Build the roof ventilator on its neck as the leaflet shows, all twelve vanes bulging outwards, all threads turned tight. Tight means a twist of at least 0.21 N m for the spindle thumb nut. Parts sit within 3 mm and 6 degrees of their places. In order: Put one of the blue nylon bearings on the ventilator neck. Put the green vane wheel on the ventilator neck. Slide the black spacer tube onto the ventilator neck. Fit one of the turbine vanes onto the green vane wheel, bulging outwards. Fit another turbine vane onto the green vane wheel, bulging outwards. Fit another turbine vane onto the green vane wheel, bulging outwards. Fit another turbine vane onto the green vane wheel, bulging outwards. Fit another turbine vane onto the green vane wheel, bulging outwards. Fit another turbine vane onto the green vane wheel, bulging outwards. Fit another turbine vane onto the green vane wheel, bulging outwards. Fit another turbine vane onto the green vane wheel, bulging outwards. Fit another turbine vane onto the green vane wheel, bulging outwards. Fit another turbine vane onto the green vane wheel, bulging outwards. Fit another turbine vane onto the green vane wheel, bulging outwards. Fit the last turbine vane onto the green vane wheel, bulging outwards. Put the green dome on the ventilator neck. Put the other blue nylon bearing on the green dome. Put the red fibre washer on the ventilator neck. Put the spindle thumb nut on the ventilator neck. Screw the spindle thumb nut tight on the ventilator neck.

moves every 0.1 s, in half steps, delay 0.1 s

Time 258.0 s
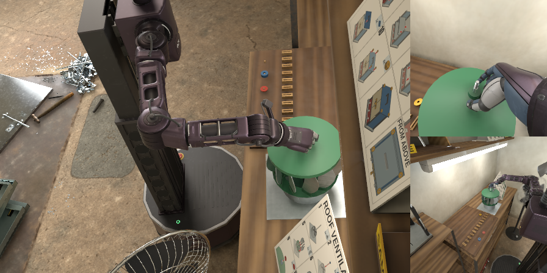C551 R524779457515588545596498473028t513511604i513568605m505536562r492533555l482533549e428740450

R498442539503480497500
R498452567504472499500
R498476595504466499500
R496502617504460499500
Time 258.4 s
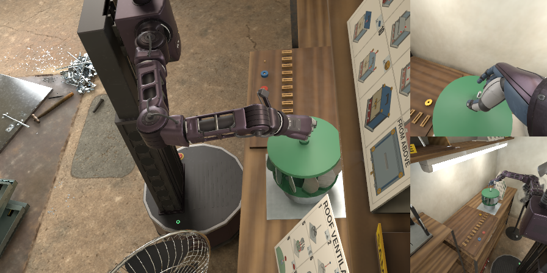C551 R523769463510587548599497484028t513511604i513568605m505536562r492533555l482533550e429739450

R495524631504458500500
R493536627503462501500
R492538612503468501500
R493536593503474501500
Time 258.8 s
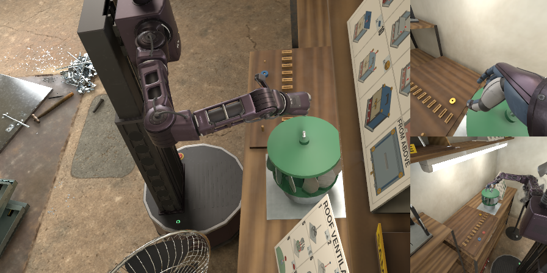C551 R522772486498586551599497510028t513511604i513568605m505536562r492533555l482533550e434740451

R492534585503476501500
R493538593502474499500
R492548606502472499500
R489556620502470499500e558506516
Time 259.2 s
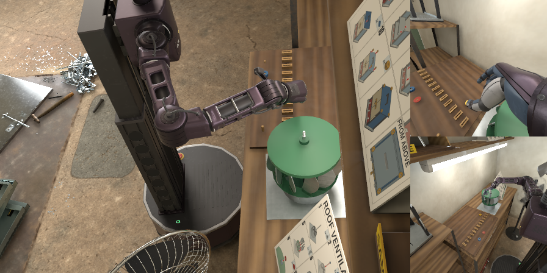C551 R520779503488585551596497527028t513511604i513568605m505536562r492533555l482533550e440742452

R485562628501470502500e567506523
R483562629498472501500
R481568629498474501500
R480568626498476501500
